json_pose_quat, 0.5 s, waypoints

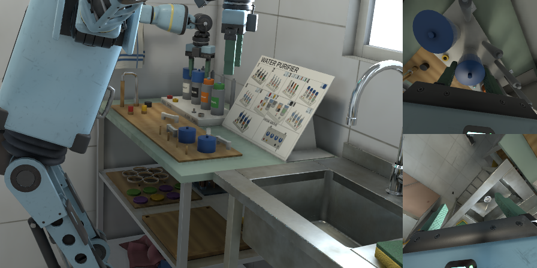R 334 -371 353, 0 0 -100, 42 91 0, 110. L 508 594 150, 0 1 -100, 77 -64 0, 58. Base. Camera -36 -1508 543, 25 93 -28, 97 -24 6
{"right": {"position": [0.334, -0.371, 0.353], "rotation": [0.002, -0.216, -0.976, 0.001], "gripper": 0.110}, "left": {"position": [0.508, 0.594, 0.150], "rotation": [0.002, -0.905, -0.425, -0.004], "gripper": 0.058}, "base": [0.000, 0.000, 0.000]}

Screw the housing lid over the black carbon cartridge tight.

{"left": {"position": [0.508, 0.593, 0.149], "rotation": [0.000, -0.995, 0.105, -0.004], "gripper": 0.047}}
